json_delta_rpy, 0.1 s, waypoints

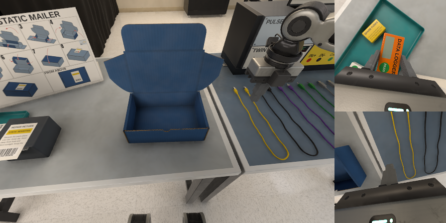R 436 -281 121, 0 0 -100, 0 -100 0, 0. L 412 678 67, -21 45 -87, 90 43 0, 55. Base. Head -1 50. Camera 117 -1 434, 65 -1 -76, -2 -100 0

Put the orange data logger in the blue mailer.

{"right": {"position": {"x": 0.1, "y": 0.0, "z": 0.0}}, "left": {"position": {"x": -0.9, "y": -50.0, "z": 20.0}, "rotation": {"roll": 0.0, "pitch": 0.0, "yaw": -8.7}, "grip": 0.41}, "head": {"pan": -0.7, "tilt": -0.6}}
